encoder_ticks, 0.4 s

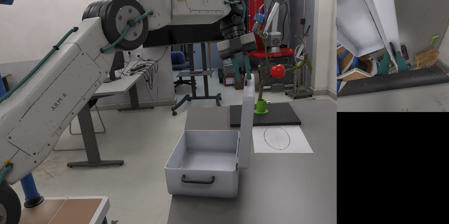R joints -52 48 46 -20 98 -28, 746 498 339, 13 -38 -91, 97 -15 20, 20. Camera 644 -366 537, -16 93 -32, 99 13 -12
1458,2596,2576,1820,3167,1728,20

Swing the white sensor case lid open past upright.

1493,2669,2459,1817,3201,1678,20
